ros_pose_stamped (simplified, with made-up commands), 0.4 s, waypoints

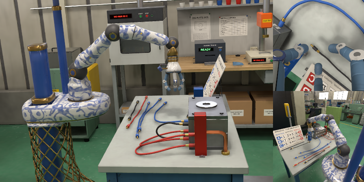R 616 -134 1012, 1 -19 -98, -4 98 -19, 47, tips 0 -32 146, 27 16 147, -27 16 146. Base. Camera 492 -2077 1525, -4 97 -26, 100 3 -6
pose: {position: {x: 0.6165, y: -0.1336, z: 1.0118}, orientation: {x: -0.021, y: 0.995, z: -0.095, w: 0.001}}
gripper: {position: 0.0472}
thumb: {thumb_x: 0.0000, thumb_y: -0.0318, thumb_z: 0.1464}
index: {index_x: 0.0274, index_y: 0.0158, index_z: 0.1467}
middle: {middle_x: -0.0273, middle_y: 0.0155, middle_z: 0.1463}
base: {forward: 0.0000, left: 0.0000, turn_left: 0.000}

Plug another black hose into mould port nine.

pose: {position: {x: 0.6169, y: -0.1345, z: 1.0117}, orientation: {x: -0.023, y: 0.995, z: -0.095, w: 0.001}}
gripper: {position: 0.0473}
thumb: {thumb_x: 0.0000, thumb_y: -0.0311, thumb_z: 0.1464}
index: {index_x: 0.0276, index_y: 0.0159, index_z: 0.1464}
middle: {middle_x: -0.0272, middle_y: 0.0155, middle_z: 0.1463}
base: {forward: 0.0018, left: 0.0191, turn_left: 0.000}
